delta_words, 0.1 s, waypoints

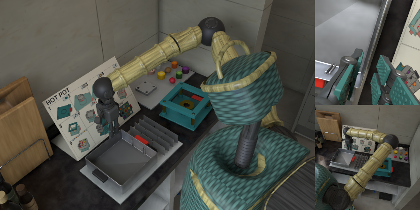R -206 1001 956, 1 100 1, -76 0 65, 24. Base. Camera 1121, 0 67 74, 100 1 0

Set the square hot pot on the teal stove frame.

R left 21 down 18 near 23 tipaway 0 B500500500
